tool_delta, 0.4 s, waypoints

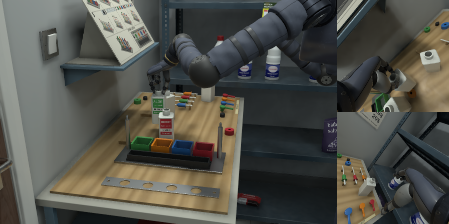R 315 343 1676, -23 91 35, -50 -42 76, 96, tips 15 -12 123, 21 106 124, 4 106 125, -13 107 122, -28 104 102. L -41 424 1364, 0 100 0, 92 0 -39, 11, tips 15 -29 124, 15 -65 125, 6 -45 63, -10 -42 56, -22 -41 51. Base. Camera 610, 0 35 94, 100 1 0

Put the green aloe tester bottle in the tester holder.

R500500500t500500500i500500500m500500500r500500500 L405488491500500503489t502483495i503516495m500500500r499500499l500500500 B500500500
